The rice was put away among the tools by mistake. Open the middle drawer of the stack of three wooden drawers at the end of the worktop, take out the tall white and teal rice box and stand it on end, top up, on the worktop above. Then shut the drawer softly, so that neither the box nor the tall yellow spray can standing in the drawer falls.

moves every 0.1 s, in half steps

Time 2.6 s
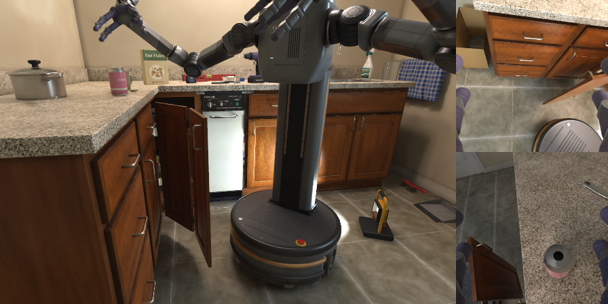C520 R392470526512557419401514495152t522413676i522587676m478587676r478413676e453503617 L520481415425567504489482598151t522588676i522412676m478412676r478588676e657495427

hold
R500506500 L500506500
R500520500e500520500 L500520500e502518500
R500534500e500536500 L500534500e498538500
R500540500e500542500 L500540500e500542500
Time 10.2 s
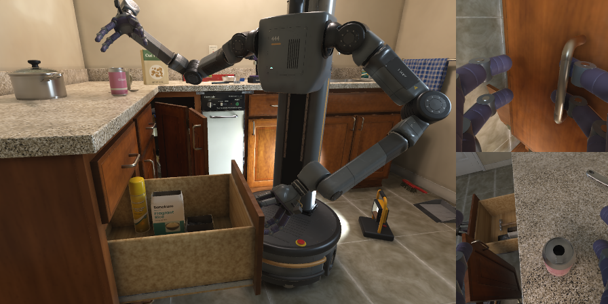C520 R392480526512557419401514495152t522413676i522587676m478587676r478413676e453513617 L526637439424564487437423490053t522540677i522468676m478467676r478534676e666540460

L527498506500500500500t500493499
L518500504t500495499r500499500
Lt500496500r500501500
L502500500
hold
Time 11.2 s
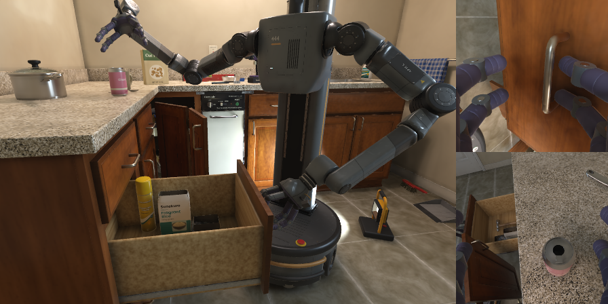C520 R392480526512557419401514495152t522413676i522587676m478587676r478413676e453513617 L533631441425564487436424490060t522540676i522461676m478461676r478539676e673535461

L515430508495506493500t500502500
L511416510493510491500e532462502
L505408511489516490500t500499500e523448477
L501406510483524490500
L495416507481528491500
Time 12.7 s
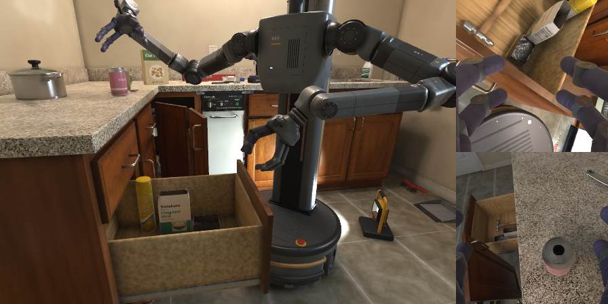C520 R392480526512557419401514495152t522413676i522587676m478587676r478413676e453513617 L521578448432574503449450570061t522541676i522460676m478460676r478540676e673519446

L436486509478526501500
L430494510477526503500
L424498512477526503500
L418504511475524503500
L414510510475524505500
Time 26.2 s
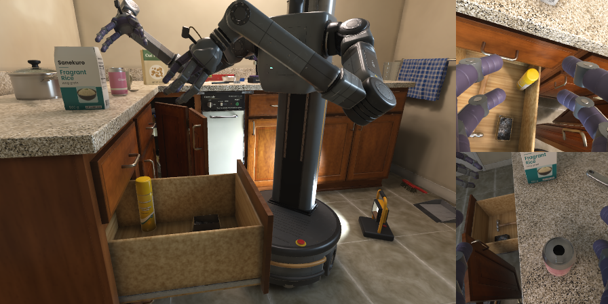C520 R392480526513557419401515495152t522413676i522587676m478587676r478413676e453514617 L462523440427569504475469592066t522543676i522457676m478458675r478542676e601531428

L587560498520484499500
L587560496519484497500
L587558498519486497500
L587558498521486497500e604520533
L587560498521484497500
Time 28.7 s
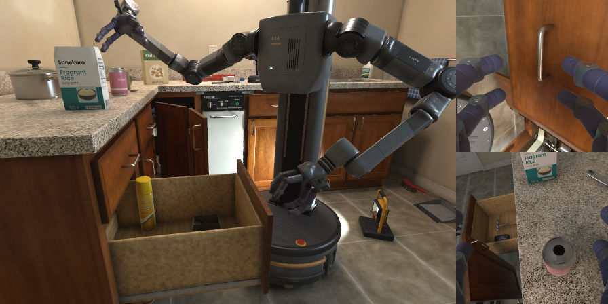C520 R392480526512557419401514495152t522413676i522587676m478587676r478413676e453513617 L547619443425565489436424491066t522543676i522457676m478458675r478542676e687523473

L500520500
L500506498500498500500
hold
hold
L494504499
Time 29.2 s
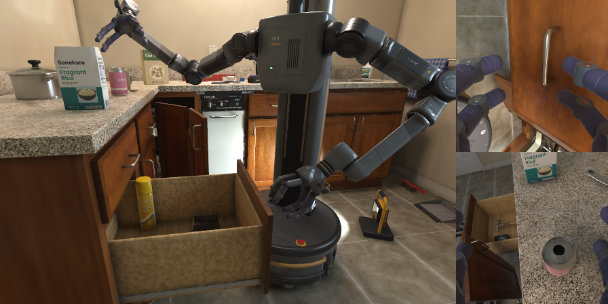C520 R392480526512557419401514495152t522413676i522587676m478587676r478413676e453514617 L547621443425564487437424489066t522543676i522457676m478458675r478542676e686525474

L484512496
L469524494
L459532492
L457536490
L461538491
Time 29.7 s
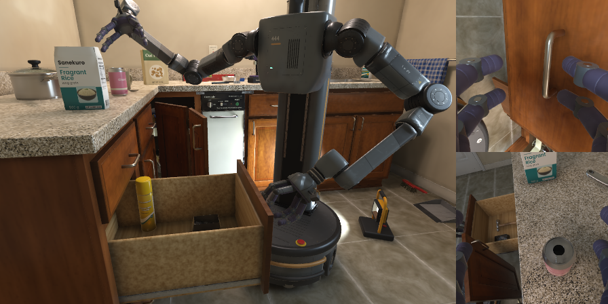C520 R392480526512557419401514495152t522413676i522587676m478587676r478413676e453513617 L538628441424564487437423489066t522543676i522457676m478458675r478542676e678537477

L471538494
L480534497498500500500
L488528498
L492522499
L490512497
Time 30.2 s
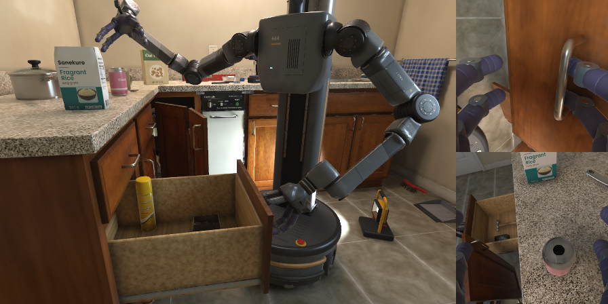C520 R392480526512557419401514495152t522413676i522587676m478587676r478413676e453513617 L533637440424564487437423490066t522543676i522457676m478458675r478542676e671544478

L484504498
L471500494
L453500491t500501500
L431500488500500502500
L415502486t500503500
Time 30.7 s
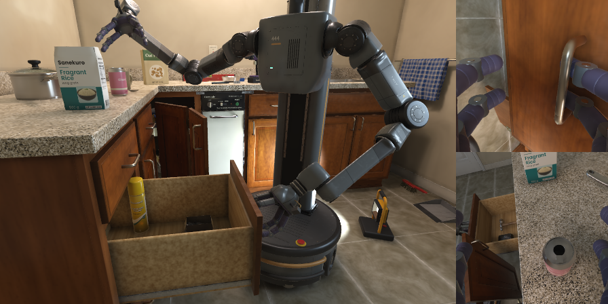C520 R392480526512557419401514495152t522413676i522587676m478587676r478413676e453514617 L522638439424563487437423490063t522540676i522457676m478458675r478542676e663551479

L403500485500500502500t500504500
L397500484
L396500481500500502500t500504501
L396500481t500504501
L395500483500500502500t500504501
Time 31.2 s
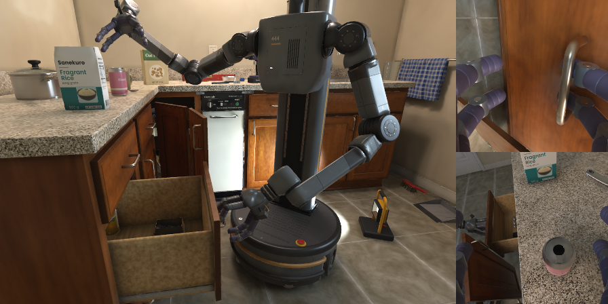C520 R392480526512557419401514495152t522413676i522587676m478587676r478413676e453514617 L494638434422562487439421490065t522541676i522457676m478458675r478542676e639563479

L395500483500500502500t500504501
L397500484500500502500t500505501
L397500484500500502500
L397500484500500502500
L397500484500500502500
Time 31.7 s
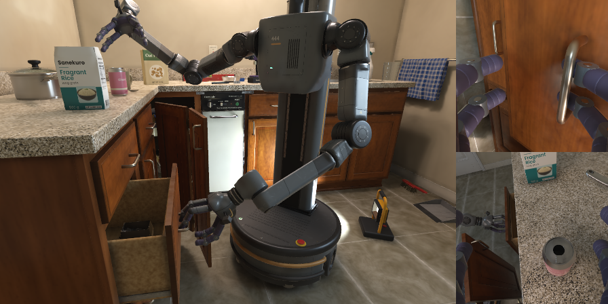C520 R392480526512557419401514495152t522413676i522587676m478587676r478413676e453513617 L465638429421560487441420490065t522542676i522457676m478458675r478542676e611565474

L403500485500500502500e397486488
L411500486498500502500
L425500488498500502500
L441500492
L458502494
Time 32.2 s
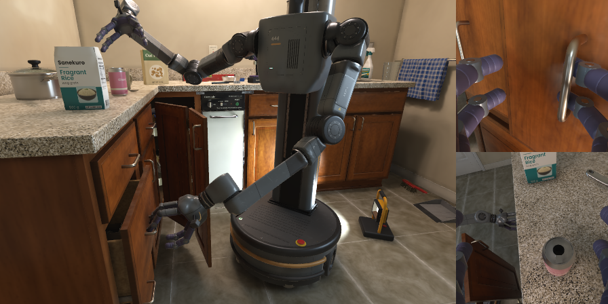C520 R392480526512557419401514495152t522413676i522587676m478587676r478413676e453514617 L443638426420558487443419491068t522545676i522457676m478458675r478542676e586559470

L473502494
L482502496t500500499i500502500m500501500r500498500
L486500496500498502500t500494499i500508499m500508499r500492499
L486502496t500488498i500514498m500514498r500485498
L494508497500500500500t500486498i500515497m500515498r500479496
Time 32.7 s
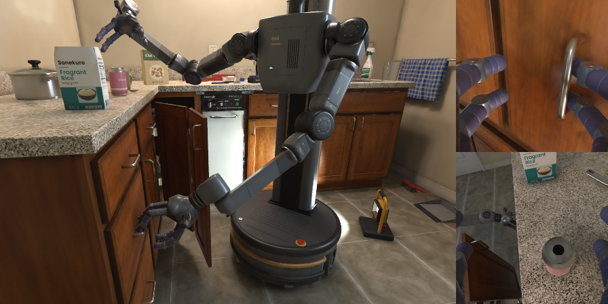C520 R392480526512557419401514495152t522413676i522587676m478587676r478413676e453514617 L435638425419557486443418491061t522545676i522464675m478464675r478541676e577556471

L494506499t500490499i500508498m500508499r500486498
L498508500t500491499i500505499m500504500r500490498
R500500500 L502508500t500494500i500501501m500501501r500495500
Lt500496500i500499501m500499501r500498500
Lt500498500i500497501m500497501r500500501
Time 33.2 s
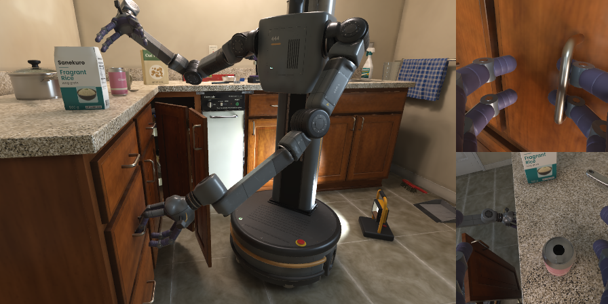C520 R392480526512557419401514495152t522413676i522587676m478587676r478413676e453514617 L432638424419557487443418491044t522537675i522473674m478473674r478530674e574554471

Li500496501m500496501r500501501
L508502499t500499500i500497501m500498501
L514490500t500499500i500501500m500501500r500499500
L522478501t500499500r500499499
L536466505t500501500i500500499m500500499r500500499
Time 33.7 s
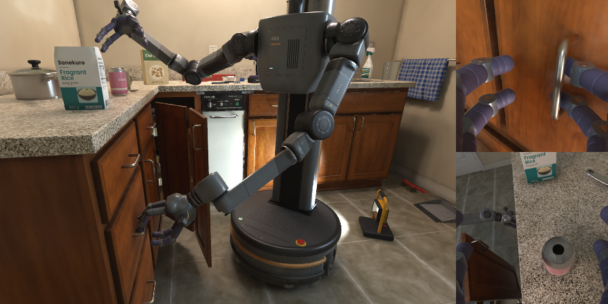C520 R392481526512557419401515495152t522413676i522587676m478587676r478413676e453514617 L434635424419558486443418491048t522538676i522471675m478471675r478535676e579556469

L551458509t500503500i500498500m500497500r500500499
L571456512t500505500i500495500m500495500r500499499
L579454515t500512500i500483501m500483501r500512500e601532514
L583454516t500516500i500477501m500478501r500519500
L585454514t500511500m500481501
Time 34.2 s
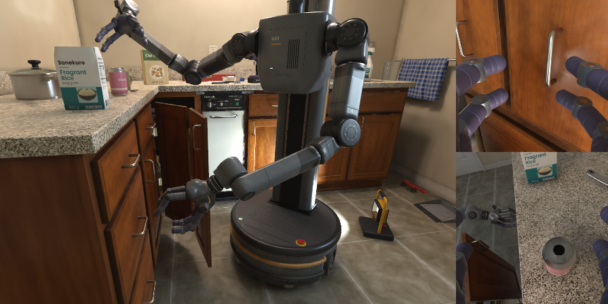C520 R392480526513557419401515495152t522413676i522587676m478587676r478413676e453514617 L452623428419557486443418491073t522550676i522457675m478457676r478544676e604564470

L569464510r500511500
L545476508i500495500
L522486505m500498500
hold
L502500500
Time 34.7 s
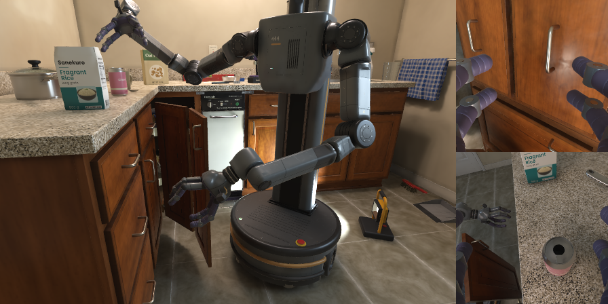C520 R392480526512557419401514495152t522413676i522587676m478587676r478413676e453514617 L463617429419557486443418491089t522554676i522446676m478446676r478554676e616565472

hold
hold
hold
hold
hold
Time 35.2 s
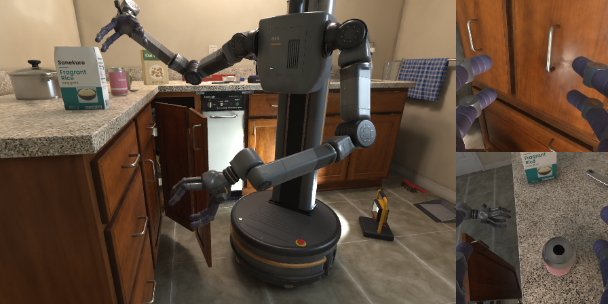C520 R392480526512557419401514495152t522413676i522587676m478587676r478413676e453514617 L463618429419557487443418491089t522554676i522446676m478446676r478554676e616565471

L500500500
hold
hold
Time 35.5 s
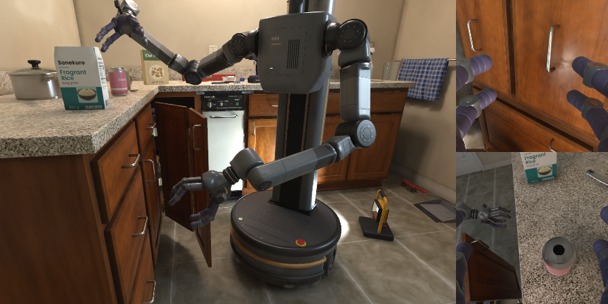C520 R392480526512557419401514495152t522413676i522587676m478587676r478413676e453514617 L463618429419557487443418491089t522554676i522446676m478446676r478554676e616565471

L500500500
done
